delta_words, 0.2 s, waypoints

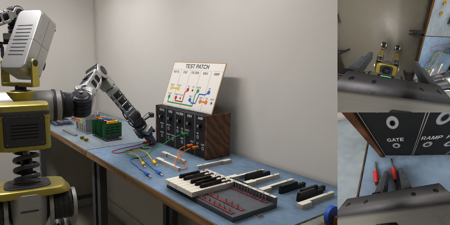R -92 475 1979, 43 77 48, 74 1 -67, 27. L -675 32 1682, 0 100 0, 92 0 39, 110. Base. Camera 495, 0 16 99, 100 0 0

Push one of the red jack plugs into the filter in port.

R down 4 L right 1 B501500500
